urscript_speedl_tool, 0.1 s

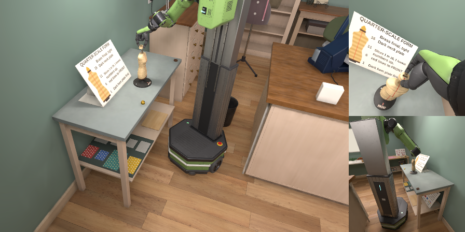R -173 737 1612, -8 99 -8, -92 -4 39, 13, tips 16 27 124, 15 65 125, 7 44 66, -10 42 59. Base. Camera 1811, 4 64 77, 100 -6 0

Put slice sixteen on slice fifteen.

speedl(in_tool([-0.004, -0.002, 0.014, -0.02, 0.12, -0.06]), a=5)
rq_move(255)
set_thumb([0.000, 0.000, 0.000])
set_index([0.000, 0.000, 0.000])
set_middle([0.000, 0.000, 0.000])
set_ring([0.000, 0.000, 0.000])
set_base([0.000, 0.000, 0.00])
